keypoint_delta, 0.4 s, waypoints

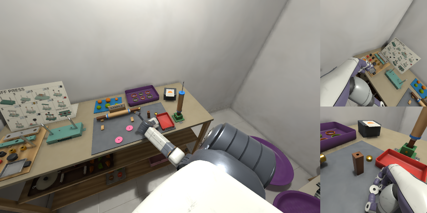R -83 717 576, -33 87 38, 75 0 66, 11, tips 17 27 106, 18 64 108, 6 44 74, -10 40 66, -22 39 60. L -564 257 17, 17 58 80, 98 -18 -8, 96, tips 15 12 123, 21 -106 124, 4 -106 125, -13 -107 122, -28 -104 102. Base. Head -49 42. Camera 723, 0 67 74, 100 0 0

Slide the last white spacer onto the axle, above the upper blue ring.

R500500500509500507492500493t500505498i500495498m500500497r500500496l501501496 L500500500 B500500500
